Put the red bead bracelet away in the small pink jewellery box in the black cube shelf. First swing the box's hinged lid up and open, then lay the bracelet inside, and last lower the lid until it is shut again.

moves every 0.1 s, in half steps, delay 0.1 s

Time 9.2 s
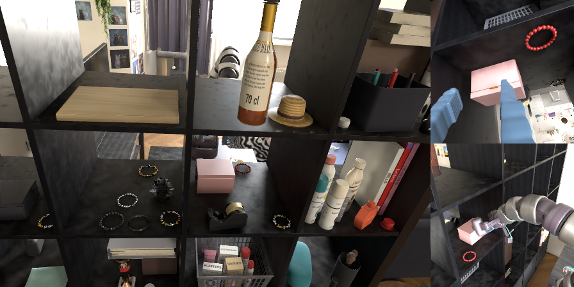C530 R518635480494570429599498490069e527578595

R519492416481506497500
R515498436484504497500
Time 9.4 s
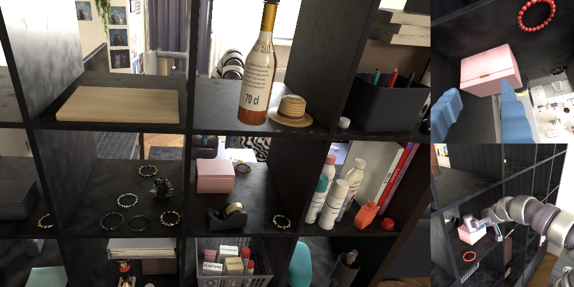C530 R519634473493567426599497488069e530580588

R510506458489504498500
R504500480
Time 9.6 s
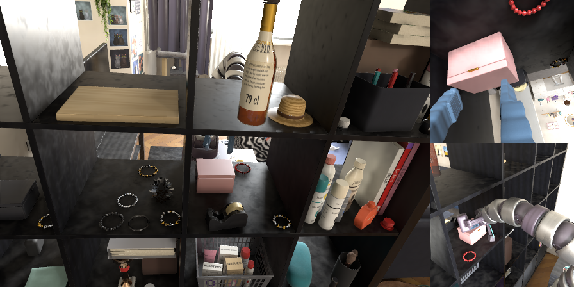C530 R521635466492563423599496486069e531581585

hold
hold
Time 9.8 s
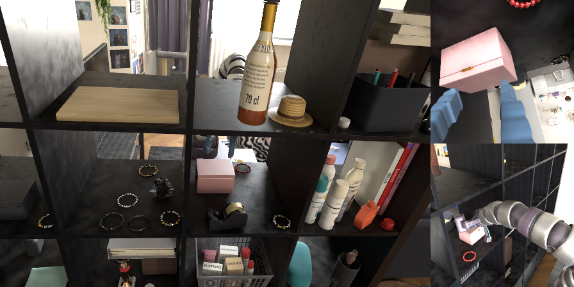C530 R521635465492563423599496486069e532581584

hold
hold
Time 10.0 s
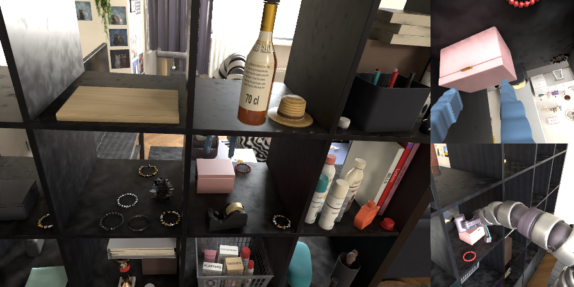C530 R521635465492562422599495486069e532581585

R499498502
hold
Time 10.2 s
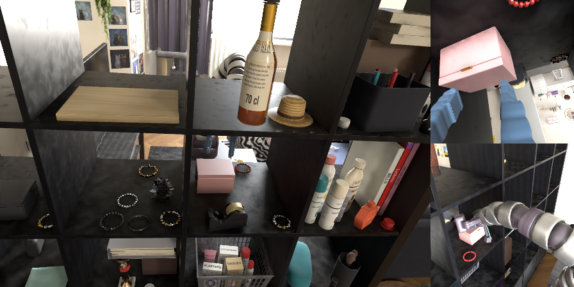C530 R521635465492562422599495486069e532581585

R497496503
hold
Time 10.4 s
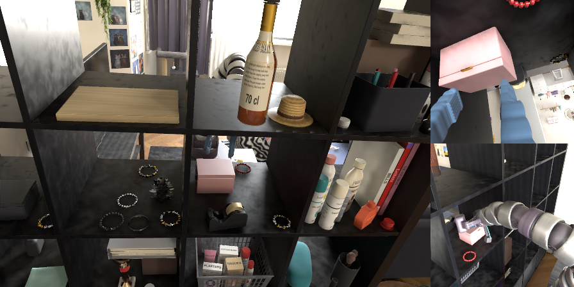C530 R521635465492562422599495486069e531581585

hold
hold
R498508487498502499500
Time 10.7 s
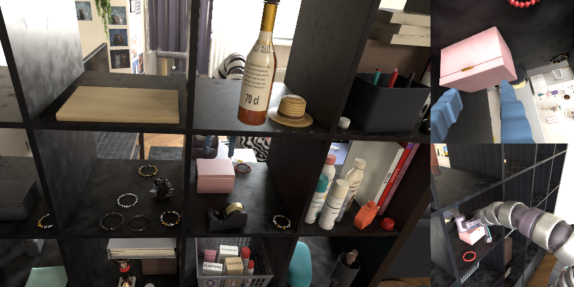C530 R521635465492562422599495486069e531581585

R497516473
R498522477
